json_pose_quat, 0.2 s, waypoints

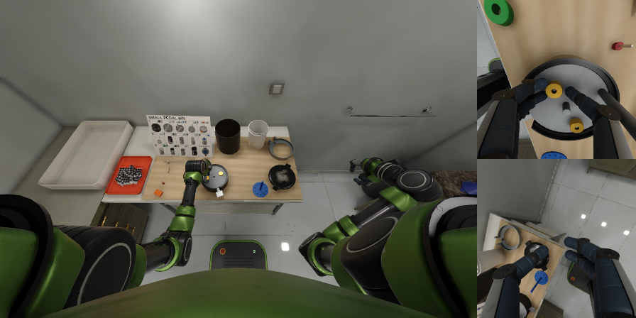R 404 -498 1216, 32 -15 -94, -87 -45 -22, 24, tips 0 -21 145, 12 20 146, -12 20 146. L 529 194 926, -5 2 -100, 97 -22 -5, 26, tips 0 22 146, 12 -22 146, -12 -21 147. Base. Head 0 58. Camera 102 -1 1822, 53 0 -85, 0 -100 0
{"right": {"position": [0.404, -0.498, 1.216], "rotation": [0.022, -0.833, 0.525, -0.175], "gripper": 0.024, "thumb": [0.000, -0.021, 0.145], "index": [0.012, 0.020, 0.146], "middle": [-0.012, 0.020, 0.146]}, "left": {"position": [0.529, 0.194, 0.926], "rotation": [0.022, -0.781, -0.624, 0.014], "gripper": 0.026, "thumb": [0.000, 0.022, 0.146], "index": [0.012, -0.022, 0.146], "middle": [-0.012, -0.021, 0.147]}, "base": [0.000, 0.000, 0.000], "head": [0.000, 1.012]}

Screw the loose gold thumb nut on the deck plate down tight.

{"right": {"position": [0.404, -0.499, 1.216], "gripper": 0.025}, "left": {"position": [0.528, 0.193, 0.925], "rotation": [0.023, -0.851, -0.524, 0.018], "gripper": 0.018, "thumb": [0.000, 0.016, 0.146], "index": [0.012, -0.018, 0.146], "middle": [-0.012, -0.016, 0.147]}, "base": [0.000, -0.001, 0.000]}
